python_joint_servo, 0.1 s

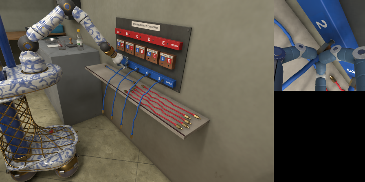R joints 12 44 -11 101 -63 -21 114, 682 -176 876, 71 -2 -70, 31 -88 35, 7, tips 0 -13 133, 7 4 126, -10 9 133. Torso joints 514. Base. Camera -49 -1236 1314, 56 69 -46, 79 -61 4
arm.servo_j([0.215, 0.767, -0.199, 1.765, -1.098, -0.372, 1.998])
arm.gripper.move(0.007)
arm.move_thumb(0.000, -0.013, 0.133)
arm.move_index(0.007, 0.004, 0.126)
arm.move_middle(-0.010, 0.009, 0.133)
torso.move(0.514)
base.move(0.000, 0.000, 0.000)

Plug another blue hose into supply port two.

arm.servo_j([0.169, 0.771, -0.264, 1.803, -0.909, -0.474, 1.843])
arm.gripper.move(0.000)
arm.move_thumb(0.000, -0.006, 0.129)
arm.move_index(0.008, 0.004, 0.128)
arm.move_middle(0.000, 0.003, 0.126)
